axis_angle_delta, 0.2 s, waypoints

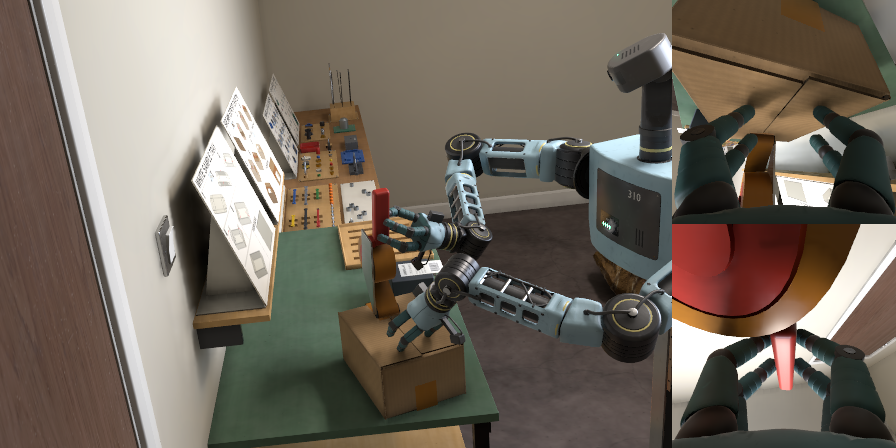R 573 -188 1143, 93 0 37, 8 98 -21, 16, tips 18 -15 130, 19 17 131, -19 17 130, -19 -15 130. L 578 -69 950, 23 -60 -77, 94 35 0, 60, tips 18 38 131, 19 -38 130, -19 -39 131, -19 38 131. Base. Camera 1080 1229 1756, -25 -89 -37, -94 31 -11

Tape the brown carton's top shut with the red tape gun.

right position: 0.0 0.1 -0.2; rotation: 0.13 0.65 0.74 0.3; gripper: 0.1; thumb: 0.0 2.0 -0.9; index: -0.1 -2.8 -1.4; middle: -0.1 -3.1 -1.6; ring: -0.1 3.0 -1.7
left position: 0.1 0.0 -0.4; rotation: 0.43 0.90 0.00 0.2; gripper: 6.2; thumb: 0.0 0.1 0.0; index: 0.0 -0.1 0.1; middle: 0.0 0.0 0.0; ring: 0.0 0.0 0.0
base: 0.0 0.0 0.0
